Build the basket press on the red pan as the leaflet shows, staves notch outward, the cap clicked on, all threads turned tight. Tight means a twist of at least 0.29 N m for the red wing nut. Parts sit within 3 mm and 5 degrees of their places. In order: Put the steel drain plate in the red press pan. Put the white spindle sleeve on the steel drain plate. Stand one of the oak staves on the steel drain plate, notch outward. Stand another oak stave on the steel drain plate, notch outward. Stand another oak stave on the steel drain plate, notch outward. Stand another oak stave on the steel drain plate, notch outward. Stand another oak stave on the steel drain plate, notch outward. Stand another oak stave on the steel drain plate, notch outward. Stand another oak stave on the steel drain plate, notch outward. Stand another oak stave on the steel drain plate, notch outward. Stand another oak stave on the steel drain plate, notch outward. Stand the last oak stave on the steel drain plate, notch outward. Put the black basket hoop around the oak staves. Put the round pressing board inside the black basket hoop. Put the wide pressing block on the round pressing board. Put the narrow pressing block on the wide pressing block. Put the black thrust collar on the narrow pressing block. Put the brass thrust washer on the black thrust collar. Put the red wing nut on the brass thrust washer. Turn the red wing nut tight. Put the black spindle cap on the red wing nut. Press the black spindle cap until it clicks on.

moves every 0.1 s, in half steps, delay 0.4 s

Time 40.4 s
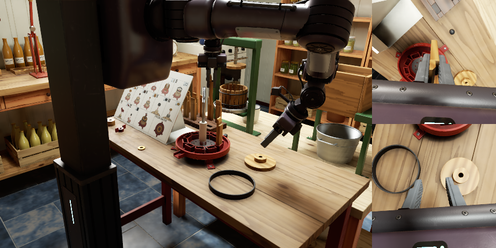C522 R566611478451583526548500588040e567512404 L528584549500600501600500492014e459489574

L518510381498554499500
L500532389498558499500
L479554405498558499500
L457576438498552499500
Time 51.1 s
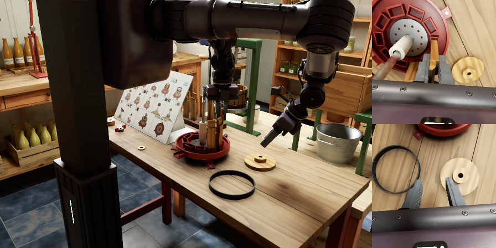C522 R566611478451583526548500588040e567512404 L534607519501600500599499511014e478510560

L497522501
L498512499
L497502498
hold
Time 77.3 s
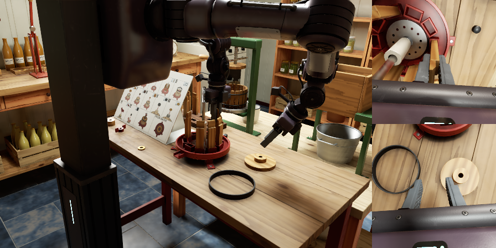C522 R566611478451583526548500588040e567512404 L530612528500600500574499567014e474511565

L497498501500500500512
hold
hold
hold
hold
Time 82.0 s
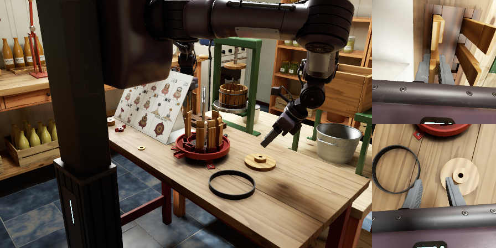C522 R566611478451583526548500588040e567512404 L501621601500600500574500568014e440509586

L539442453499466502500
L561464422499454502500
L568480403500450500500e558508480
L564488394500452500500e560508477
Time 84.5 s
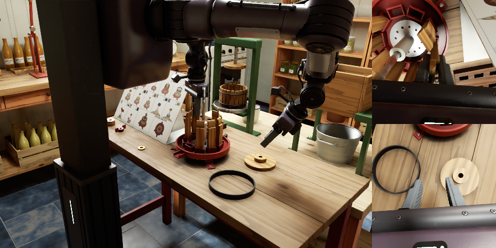C522 R566611478451583526548500588040e567512404 L511607532500600500459499591014e460510577

L498522499
L498512499
hold
hold
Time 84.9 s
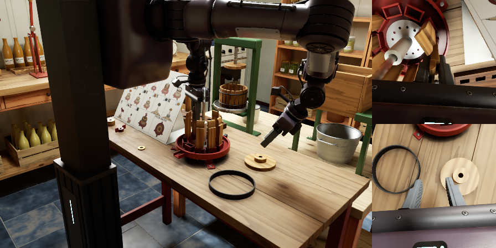C522 R566611478451583526548500588040e567512404 L511612533499600500458499591014e460512577

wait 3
L499498502
hold
hold
L499498502501500498512
hold
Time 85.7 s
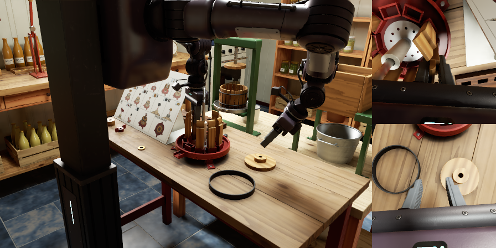C522 R566611478451583526548500588040e567512404 L511615533500600501459499591014e461514577

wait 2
L496500500500500500500
hold
L496492500
L497480498
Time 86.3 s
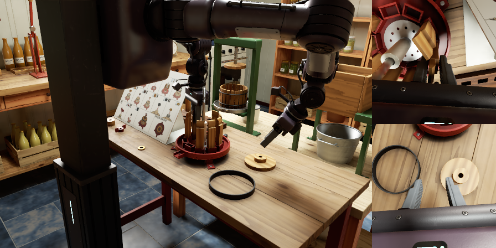C522 R566611478451583526548500588040e567512404 L511614533500600500459499591025e461514577

L498460499
L498438499e495462504
L503426511500506500500e495438501
L511422529500518500500e492426498
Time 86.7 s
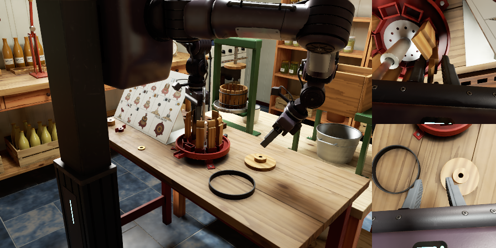C522 R566611478451583526548500588040e567512404 L511614533500600500459499591026e461514577

L519436559500534500509e479438504
L526458591500548500500e475458507
L521478614499554502500e477474508
L515490625500554500500e477480508
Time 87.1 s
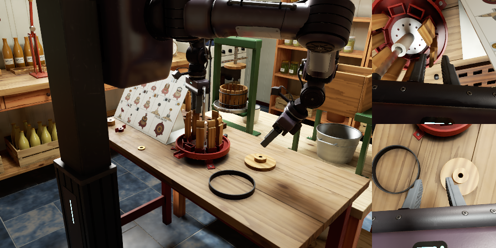C522 R566611478451583526548500588040e568512404 L512602534500600500461500592026e459505578

L506500624501552498500e483488506
L499508622500552500500e488494505
L492514621500552500500e494498503
L486520619501550498500e499506502
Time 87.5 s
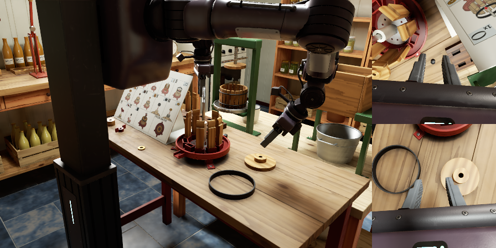C522 R566611478451583526548500588040e567512404 L517592552499600500492500600034e454495579

L483526617501548498500e500520504
L480532611501548498500e502540508
L480534595503546499500e504554509
L481534572503538499500e510546503
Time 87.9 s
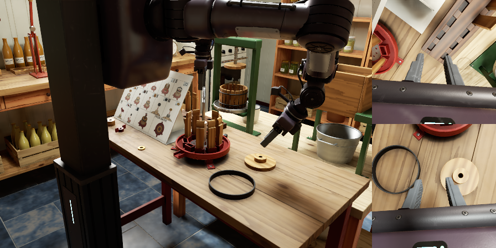C522 R566611478451583526548500588040e567512404 L518593580499600499531501595035e450493581

L483530548500528500500e512534500
L489520526500518500500e514528496
L494512510500510500500
L496504502
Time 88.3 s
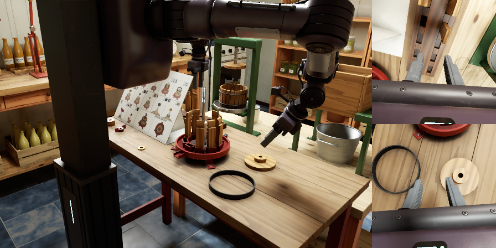C522 R566611478451583526548500588040e567512404 L515600604500600500563500578035e449500582

hold
hold
hold
hold
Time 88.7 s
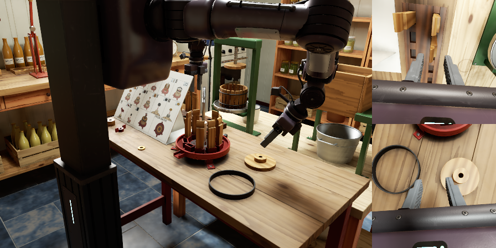C522 R566611478451583526548500588040e567512404 L513605612500600499574501567035e450505583

L495500497
hold
L497498498
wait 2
L497514498
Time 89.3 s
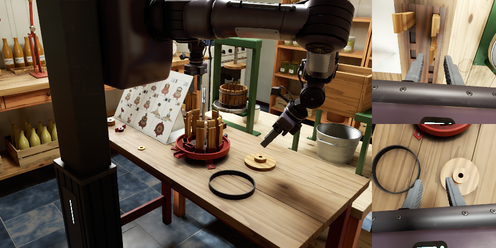C522 R566611478451583526548500588040e567512404 L512606611500600499574501567035e450505583

L497534498503502499500
L497554498
L497564498
L497554498
L496532500500500500466
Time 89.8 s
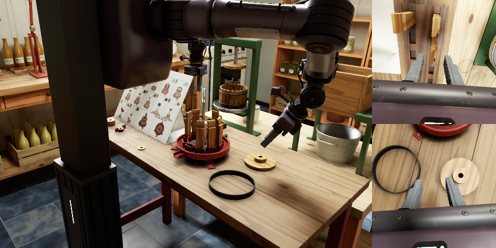C522 R566611478451583526548500588040e567512404 L512608611500600500574500567035e450506583

L497512501
hold
L497498498
hold
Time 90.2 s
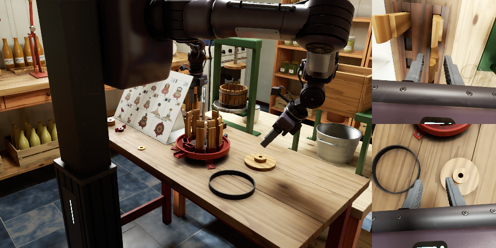C522 R566611478451583526548500588040e567512404 L513620611500600500575500566035e453513582

hold
hold
hold
L496494500
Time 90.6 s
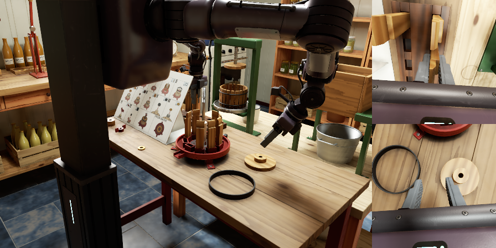C522 R566611478451583526548500588040e567512404 L513621611500600500575500566014e453515581

L496482500
L497470498
L501454491500496500500
L506446478498490499500
L518456446498484499500
L526474411500478500500e510484494
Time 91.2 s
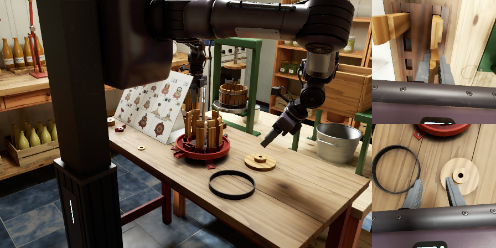C522 R566611478451583526548500588040e567512404 L513620611500600500575500566014e453514581

L532484389500476500500
L533484380500478500500
L528486377500478500500
L523486377498476499500
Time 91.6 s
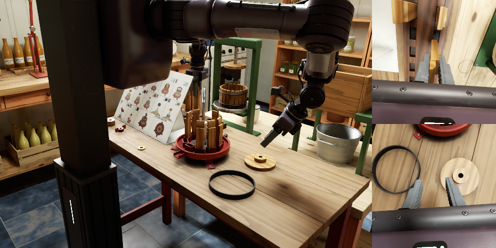C522 R566611478451583526548500588040e567512404 L515610605500600500570500572014e450508583

L515488375498474499500
L508490375499474502500e540506475
L497496378500470500500e542488471
L487502386500468500500e534494478
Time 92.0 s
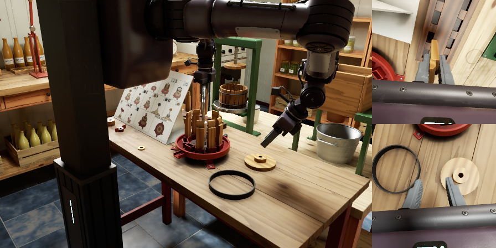C522 R566611478451583526548500588040e567512404 L522607580500600501556499583014e454507581

L481508406498472499500
Re503500506 L478510427498478499500e520512486
L482506452500486500500e516496488
L490502473500492500500e513492489
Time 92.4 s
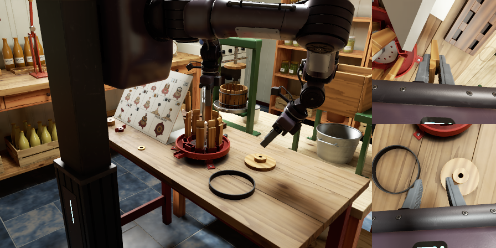C522 R566611478451583526548500588040e567512404 L525605552500600501538499593014e461507577

Re505494507 L495500488e507494495
L498498496
hold
L496500500
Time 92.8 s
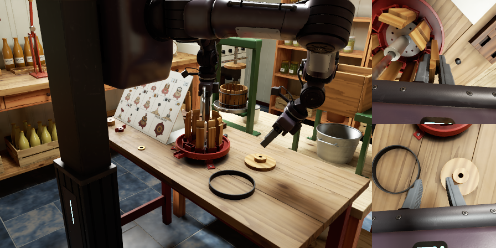C522 R566611478451583526548500588040e567512404 L521607535500600501522499598014e465508573

L496500500
L498506499
L498514499
L498520499
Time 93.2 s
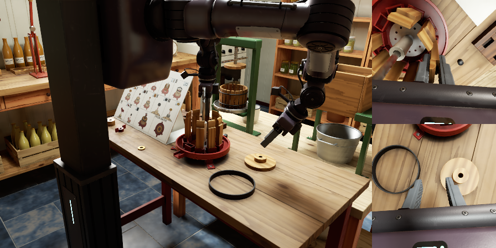C522 R566611478451583526548500588040e568511404 L521607534500600501520499598014e466507573

L497524501
L496524500
L496520500
L497512501500500500500
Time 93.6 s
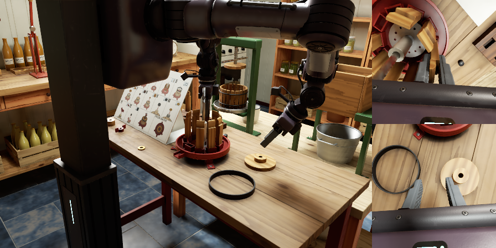C522 R566611478451583526548500588040e568511404 L521609534500600501520499598014e466508572

hold
hold
L496500500500500500512
hold
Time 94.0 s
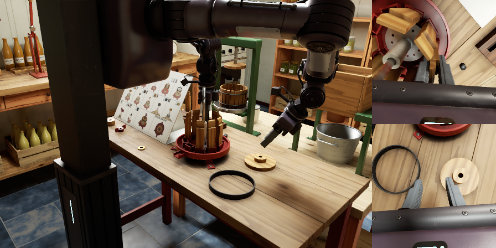C522 R566611478451583526548500588040e568511404 L521614534500600501520499598014e467512572

hold
hold
hold
L498498499
L498496499
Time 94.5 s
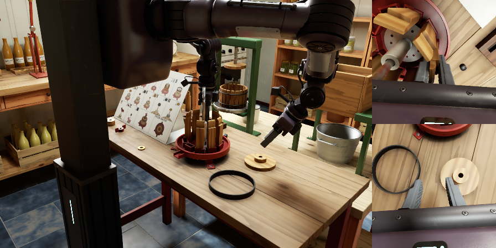C522 R566611478451583526548500588040e568511404 L521614534500600501520499598014e467512572

L498484499
L497468501
L497446501
L498428503498502499500e490454506
